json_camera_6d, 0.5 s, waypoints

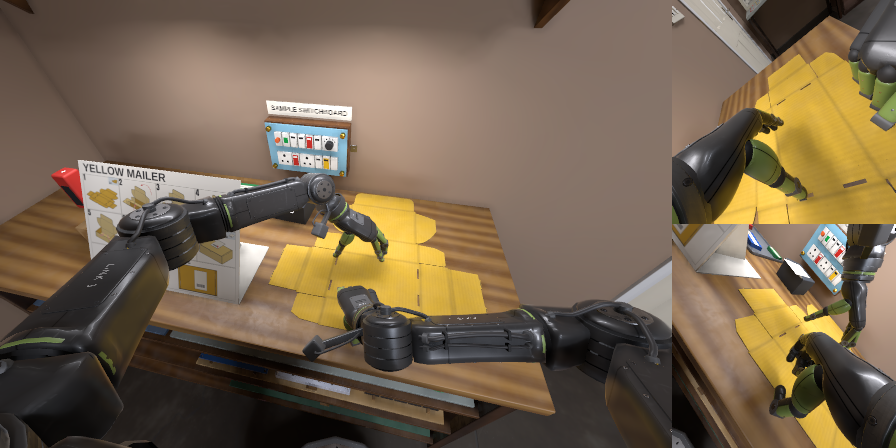R 25 212 576, -4 65 76, -24 -74 63, 25, tips 16 19 107, 16 74 107, 6 44 74, -10 40 66, -21 39 59. L 60 81 683, 0 73 69, -100 -5 5, 96, tips 15 12 123, 21 -106 124, 4 -106 125, -13 -107 122, -28 -104 102. Base. Head 12 43. Camera 588, 0 -72 -69
{"right": {"position": [0.025, 0.212, 0.576], "rotation": [-0.971, 0.156, -0.179, -0.235, -0.742, 0.627], "gripper": 0.025, "thumb": [0.016, 0.019, 0.107], "index": [0.016, 0.074, 0.107], "middle": [0.006, 0.044, 0.074], "ring": [-0.010, 0.040, 0.066], "little": [-0.021, 0.039, 0.059]}, "left": {"position": [0.060, 0.081, 0.683], "rotation": [-0.072, 0.687, -0.723, -0.997, -0.051, 0.051], "gripper": 0.096, "thumb": [0.015, 0.012, 0.123], "index": [0.021, -0.106, 0.124], "middle": [0.004, -0.106, 0.125], "ring": [-0.013, -0.107, 0.122], "little": [-0.028, -0.104, 0.102]}, "base": [0.000, 0.000, 0.000], "head": [0.202, 0.759]}

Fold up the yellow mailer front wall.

{"right": {"position": [0.026, 0.212, 0.575], "rotation": [-0.971, 0.157, -0.179, -0.235, -0.744, 0.626], "gripper": 0.025, "thumb": [0.017, 0.019, 0.107], "index": [0.016, 0.074, 0.108], "middle": [0.006, 0.044, 0.074], "ring": [-0.010, 0.040, 0.065], "little": [-0.021, 0.039, 0.059]}, "left": {"position": [0.060, 0.094, 0.693], "rotation": [-0.072, 0.687, -0.723, -0.997, -0.051, 0.051], "gripper": 0.089, "thumb": [0.015, 0.004, 0.125], "index": [0.021, -0.102, 0.125], "middle": [0.004, -0.104, 0.125], "ring": [-0.013, -0.101, 0.122], "little": [-0.028, -0.100, 0.104]}, "base": [0.000, 0.000, 0.000], "head": [0.202, 0.759]}
